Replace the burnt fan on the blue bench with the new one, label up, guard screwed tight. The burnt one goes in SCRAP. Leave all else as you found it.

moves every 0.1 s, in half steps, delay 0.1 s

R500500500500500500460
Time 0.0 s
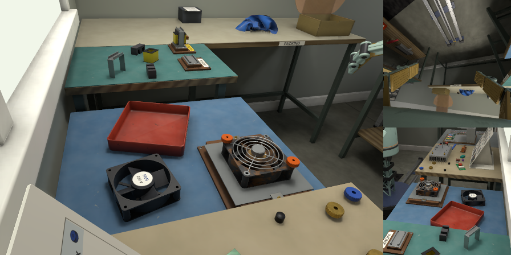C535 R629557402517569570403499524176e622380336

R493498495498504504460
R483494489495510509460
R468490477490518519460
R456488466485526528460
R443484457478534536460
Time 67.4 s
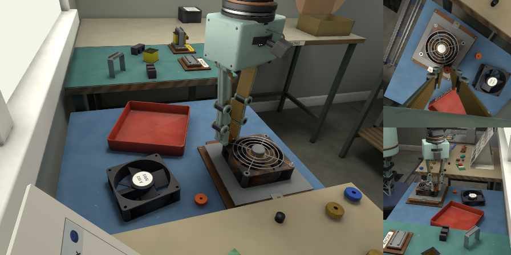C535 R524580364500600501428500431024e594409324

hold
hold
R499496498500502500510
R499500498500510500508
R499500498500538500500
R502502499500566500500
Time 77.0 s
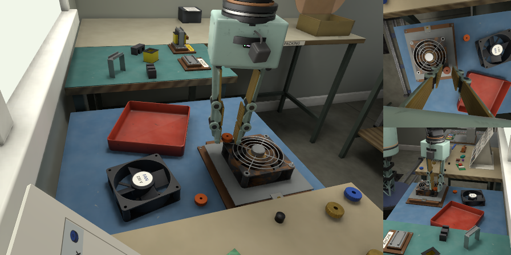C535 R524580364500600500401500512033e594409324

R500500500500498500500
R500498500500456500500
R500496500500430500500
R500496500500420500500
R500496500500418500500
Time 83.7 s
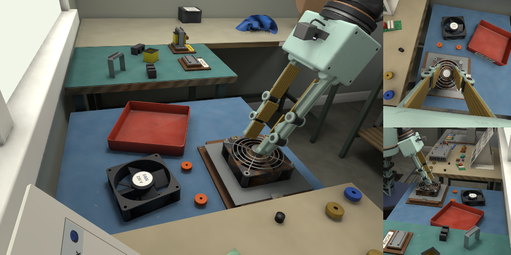C535 R540577355459590488471500596046e612393337

hold
R501500502
R500502500500500500476
R500500500
hold
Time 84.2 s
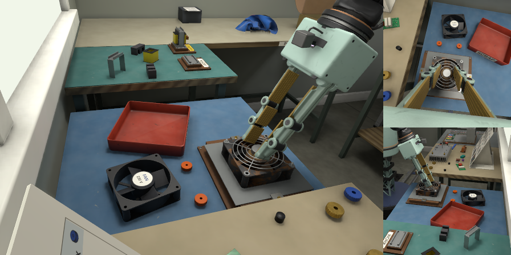C535 R540579355459590488471500596045e612394337

hold
hold
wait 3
R500488500
R500476500
R500470500
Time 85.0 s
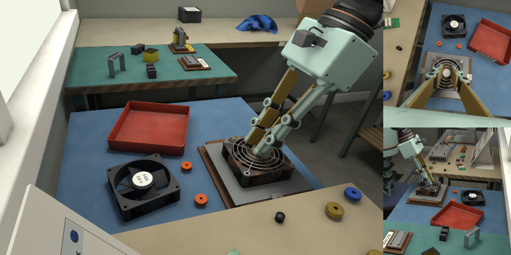C535 R540578355459590488471500596028e613392337

R500474500
R502486499
hold
hold
R494492515
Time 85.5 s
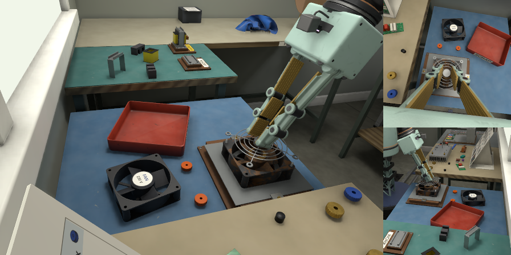C535 R540574355459590488471500596028e614390336

R490484532
R484486558501502502500
R474490582502506506500
R469494597502506506500
R467496606504508507500
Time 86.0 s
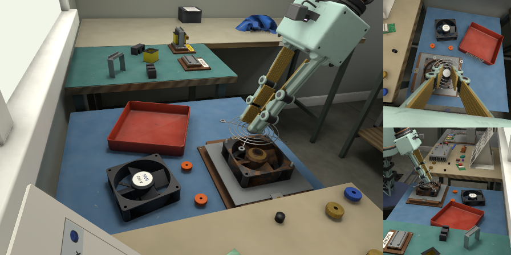C535 R536571369457590489473499596028e617393343

R464502609505508509500
R465510608505508509500
R467530601502506506500
R471550587500506503500
R476572562500506500500
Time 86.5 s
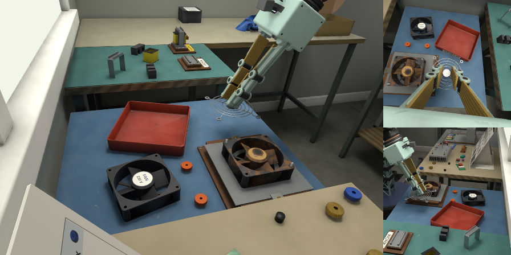C535 R529574394455589491477498597028e618404353

R484580537503504497500
R492568515503504497500
R497548503503504497500
R499532498502502499500
R502524499
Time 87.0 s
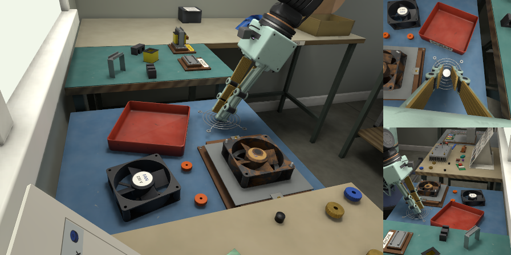C535 R526591404457590491480500598028e614422360

R502516499
hold
hold
hold
R500498500502500499515
R500496500
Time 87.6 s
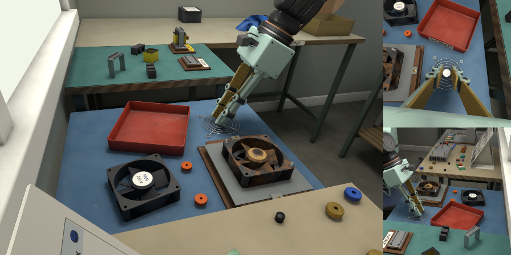C535 R526594404458590491480500598028e614425360

hold
R500498500
hold
hold
hold
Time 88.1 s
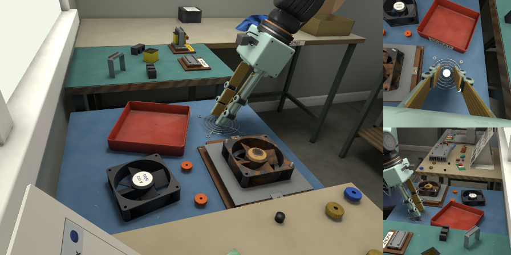C535 R526594404458590492480499598043e613424360

hold
R500482500498500501540
R500458497500500503540
R504428492502500509540
R505410481502498512540
R515412453501496510540
